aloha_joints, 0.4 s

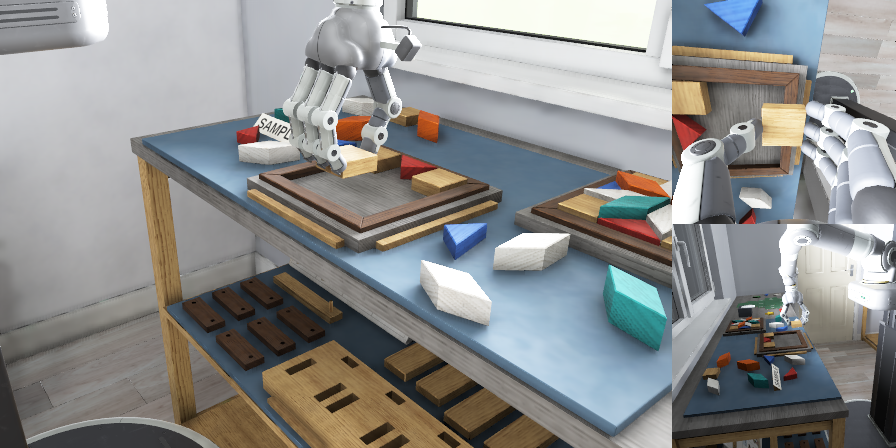R joints -25 70 -71 125 56 74 68, 391 -239 121, -9 -1 -100, -100 1 9, 53, tips 0 -40 176, 30 37 178, 0 37 178, -30 37 178. Torso joints 858. Base. Camera -117 -844 375, 57 71 -42, 78 -63 0
[-0.434, 1.221, -1.248, 2.179, 0.980, 1.296, 1.181, 0.35, 0.000, -0.040, 0.176, 0.030, 0.037, 0.178, 0.000, 0.037, 0.178, -0.030, 0.037, 0.178, 0.858, 0.000, 0.000, 0.000]

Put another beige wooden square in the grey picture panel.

[-0.689, 1.255, -1.224, 2.212, 0.990, 1.337, 1.405, 0.25, 0.000, -0.028, 0.173, 0.030, 0.031, 0.177, 0.000, 0.030, 0.177, -0.030, 0.031, 0.177, 0.859, 0.000, 0.000, 0.000]
